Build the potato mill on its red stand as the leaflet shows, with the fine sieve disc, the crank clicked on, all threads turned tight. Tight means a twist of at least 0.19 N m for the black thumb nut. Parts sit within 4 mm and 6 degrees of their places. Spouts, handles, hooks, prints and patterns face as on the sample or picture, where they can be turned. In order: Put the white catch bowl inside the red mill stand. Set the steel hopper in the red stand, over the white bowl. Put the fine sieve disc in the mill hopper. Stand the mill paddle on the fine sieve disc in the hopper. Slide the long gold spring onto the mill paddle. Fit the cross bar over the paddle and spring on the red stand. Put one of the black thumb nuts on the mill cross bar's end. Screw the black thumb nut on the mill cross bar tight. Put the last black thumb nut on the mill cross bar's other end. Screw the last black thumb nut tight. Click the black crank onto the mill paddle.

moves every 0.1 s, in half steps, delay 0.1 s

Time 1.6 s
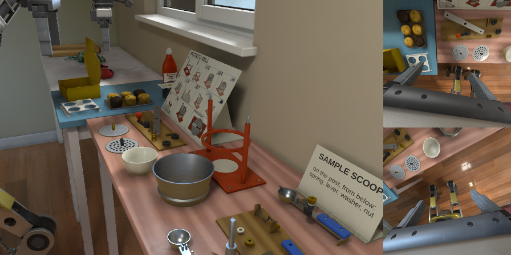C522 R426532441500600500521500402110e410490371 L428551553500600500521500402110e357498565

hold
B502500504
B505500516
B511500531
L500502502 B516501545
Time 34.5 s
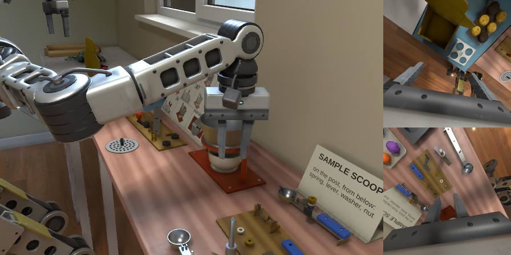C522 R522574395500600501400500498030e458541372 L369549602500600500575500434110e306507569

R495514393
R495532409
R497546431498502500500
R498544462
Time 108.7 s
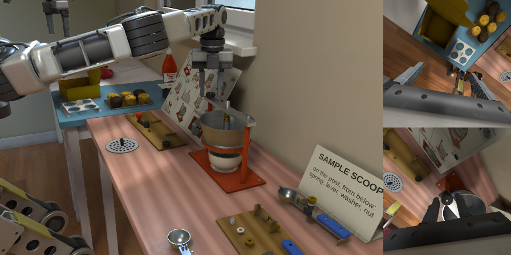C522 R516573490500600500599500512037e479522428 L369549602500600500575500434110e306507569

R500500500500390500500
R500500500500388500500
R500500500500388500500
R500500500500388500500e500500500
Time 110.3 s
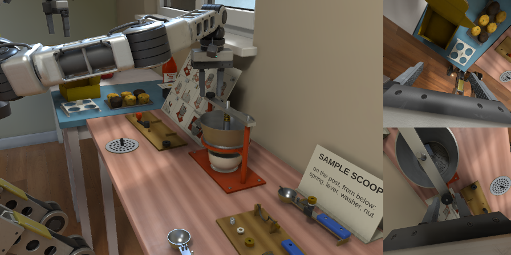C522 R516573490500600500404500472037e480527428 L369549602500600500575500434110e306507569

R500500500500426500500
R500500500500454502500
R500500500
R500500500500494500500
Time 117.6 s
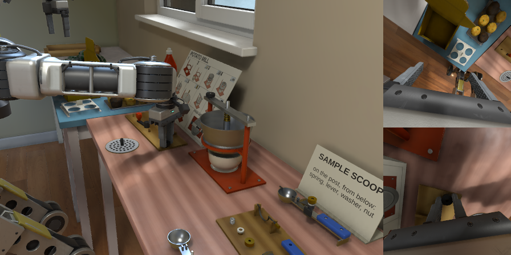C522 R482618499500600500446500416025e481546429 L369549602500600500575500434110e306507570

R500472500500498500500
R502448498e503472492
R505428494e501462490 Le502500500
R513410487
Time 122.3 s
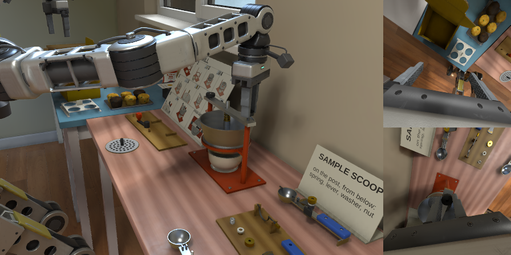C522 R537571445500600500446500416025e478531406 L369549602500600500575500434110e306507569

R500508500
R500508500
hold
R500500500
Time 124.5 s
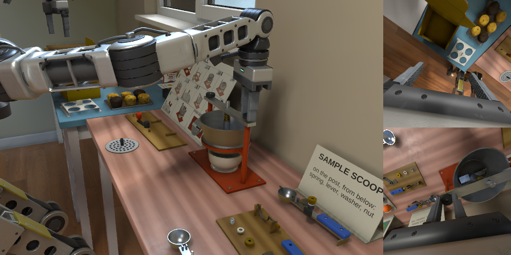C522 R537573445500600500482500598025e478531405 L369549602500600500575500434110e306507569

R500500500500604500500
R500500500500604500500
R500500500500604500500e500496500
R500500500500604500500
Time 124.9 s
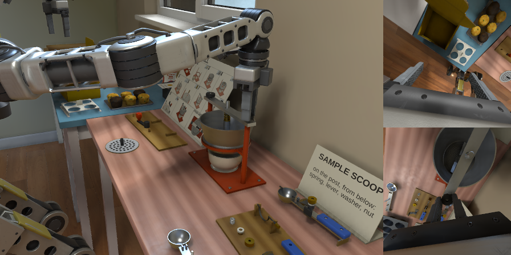C522 R537573445500600500555500584025e478531406 L369549602500600500575500434110e306507569

R500500500500604500500
R500500500500602500500
R500500500500602500500
R500500500500600500500
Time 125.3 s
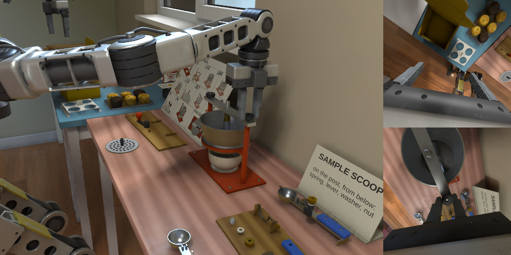C522 R537573445500600500597500522025e478531405 L369549602500600500575500434110e306507569

R500500500500580500500e498492500
R500500500500556500512
R500500500500530500500
hold
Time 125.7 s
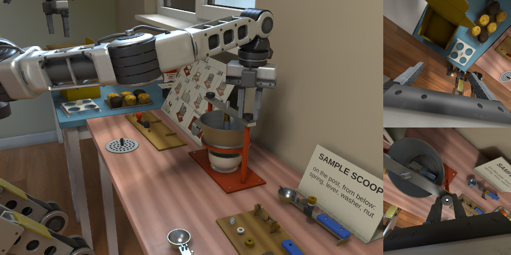C522 R537573445500600500593500464030e478530405 L369549602500600500575500434110e306507569

hold
R500500500500496500500
R500500500500480500500
R500500500500458500500
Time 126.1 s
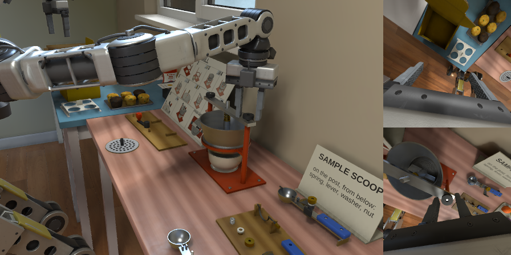C522 R537573445500600500592500461037e478530405 L369549602500600500575500434110e306507569

R500500500500426500500
R500500500500402500500
R500500500500392500500
R500500500500390500500
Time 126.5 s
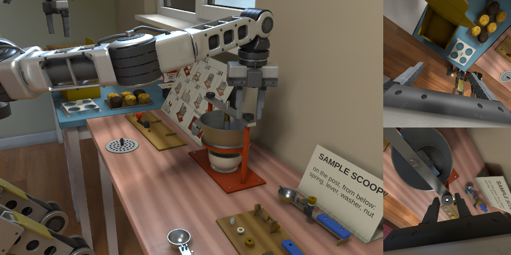C522 R537573445500600500600500510037e478530406 L369549602500600500575500434110e306507569

R500500500500390500500
R500500500500388500500
R500500500500388500500
R500500500500390500500
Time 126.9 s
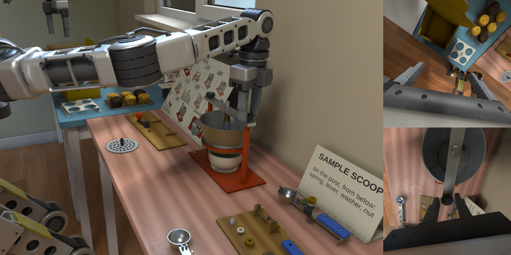C522 R537573445500600500561500579037e478531406 L369549602500600500575500434110e306507569

R500500500500390500500e500494500
R500500500500388500500
R500500500502388500500
R500500500500390500500
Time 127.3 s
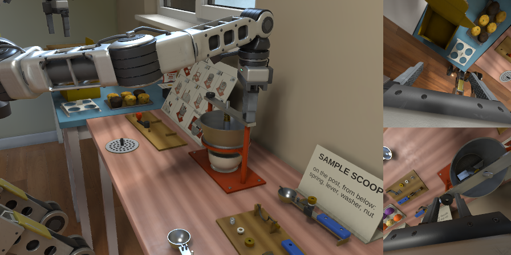C522 R537573445500600500483500599037e478530406 L369548602500600500575500434110e306507569

R500500500500390500500
R500500500500388500500
R500500500500388500500
R500500500500390500500
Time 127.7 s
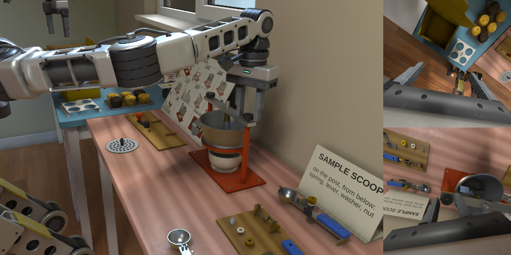C522 R537573445500600500416500555037e478531406 L369549602500600500575500434110e306507569

R500500500500390500500
R500500498500388500500
R500500500500388500500e500496500
R500500500500390500500
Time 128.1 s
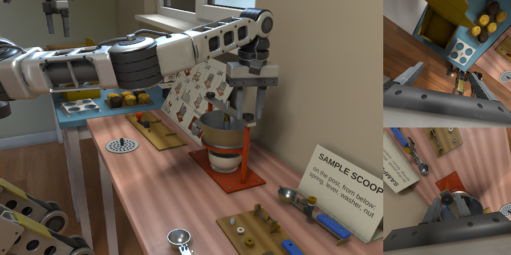C522 R537573445500600500403500476037e478532405 L369549602500600500575500434110e306507569

R500500500500390500500
R500500500500388502500
R500500500500388500500
R500500500500394500463
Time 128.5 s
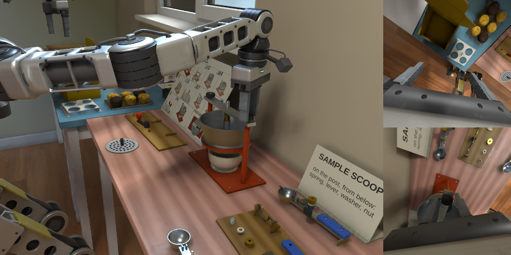C522 R537573445500600500452500412037e478532406 L369549602500600500575500434110e306507569

R500500500500414500500
R500500500500440500500
R500500500500468500500
hold
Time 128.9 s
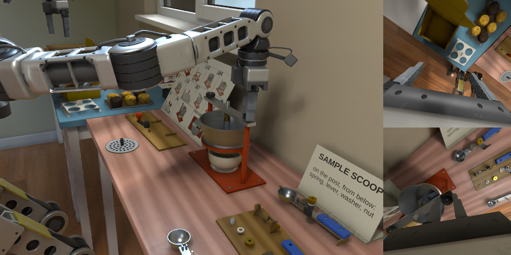C522 R537573445500600500513500401026e478532405 L369549602500600500575500434110e306507569

hold
hold
hold
R500500500500522500500
R500500500500546500500e498490500
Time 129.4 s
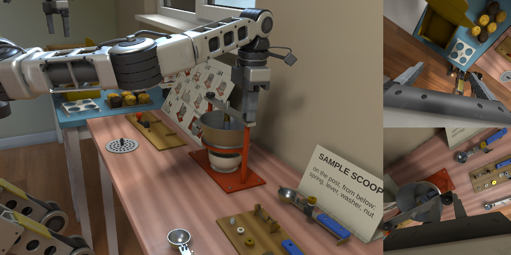C522 R537573445500600500518500402026e478532405 L369549602500600500575500434110e306507569

R500500500500574500500
R500500500500598500500
R500500500500608500500
R500500500500610500500
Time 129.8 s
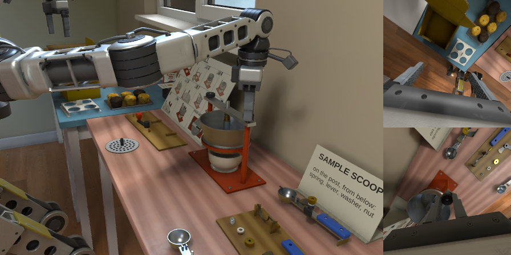C522 R537573445500600500467500406026e478531405 L369549602500600500575500434110e306507569

R500500500500612500500
R500500500500612500500
R500500500500610500500
R500500500500610500500
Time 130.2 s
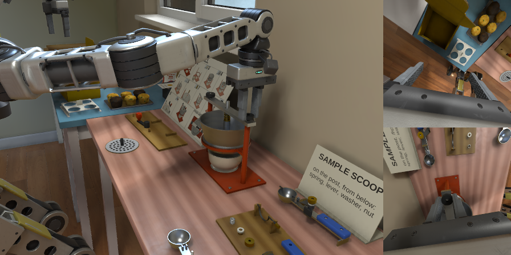C522 R537573445500600500408500460026e478531406 L369549602500600500575500434110e306507569

R500500500500612500500
R500500500500612500500
R500500500500612500500e500494500
R500502500500612500500
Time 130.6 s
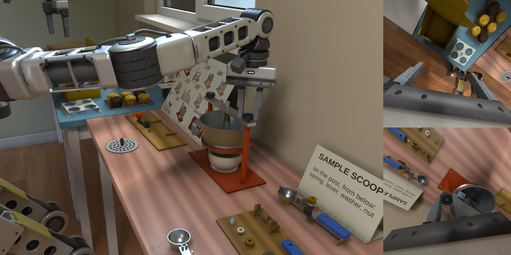C522 R537573445500600500408500540026e478532406 L369549602500600500575500434110e306507569

R500502500500610500500
R500502500500610500500
R500502500500612500500
R500502500500612500500
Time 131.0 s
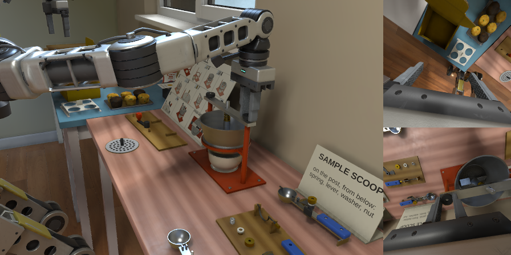C522 R537573445500600500466500594026e478531405 L369549602500600500575500434110e306507569

R500502500500612500500
R500502500500610500500e500494500
R500502500500610500500
R500502500500612500500
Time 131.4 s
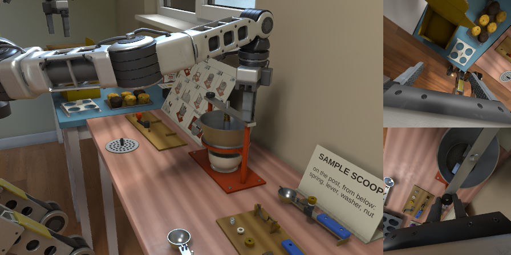C522 R537573445500600500546500589026e478531405 L369549602500600500575500434110e306507569

R500502500500612500500
R500502500500610500500
R500502500500610500500
R500502500500608500500
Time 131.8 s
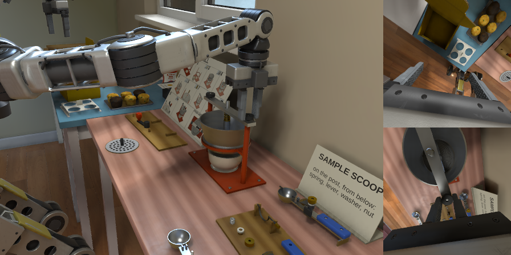C522 R537573445500600500596500526026e478531405 L369549602500600500575500434110e306507569

R500502500500588500500
R500502500500560500511
R500502500500532500500
hold
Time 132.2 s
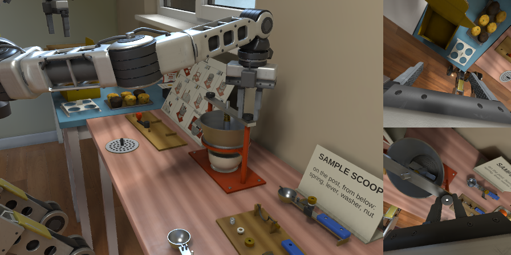C522 R537573445500600500593500464037e478531405 L369549602500600500575500434110e306507569

hold
R500498500500496500500
R500498500500478500500
R500500500500456500500e502494502
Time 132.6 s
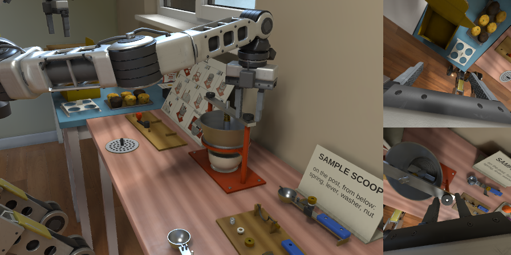C522 R537573445500600500592500460037e478531405 L369549602500600500575500434110e306507569

R500500500500426500500
R500500500500402500500
R500500500500392500500
R500500500500390500500
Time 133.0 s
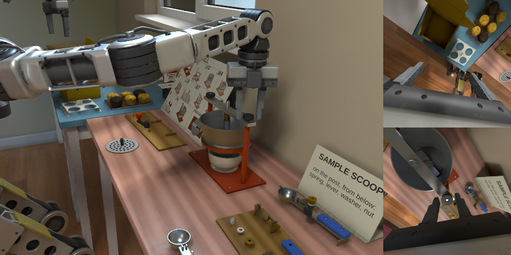C522 R537573445500600500600500509037e478530405 L369549602500600500575500434110e306507569

R500500500500390500500
R500500500500390500500
R500502500500388500500
R500502500500388500500e502496502
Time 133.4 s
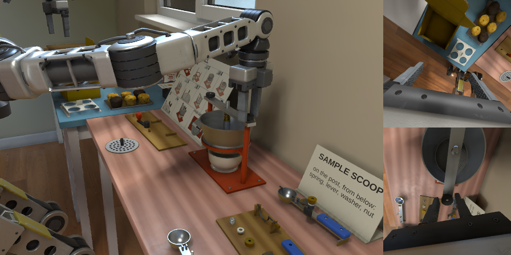C522 R537573445500600500561500579037e478531405 L369549602500600500575500434110e306507569

R500500500500390500500
R500498500500390500500
R500500500500388500500
R500500500500388500500
